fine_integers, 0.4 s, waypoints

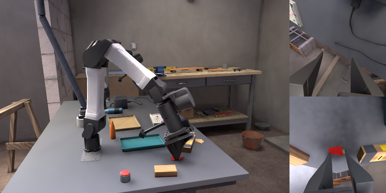R 371 -441 17, 41 -14 -90, 34 94 0, 35. L 324 343 126, 52 -32 -79, -6 91 -40, 71. Camera 176 -1145 404, 12 97 -23, 99 -13 -3
37112,-44094,1680,4679,26591,-1024,3498,32444,34253,12575,-2285,25533,-5167,7098

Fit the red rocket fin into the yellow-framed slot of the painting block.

37300,-42350,6737,5401,26636,233,3116,33821,33006,13919,1003,25653,-4103,6600
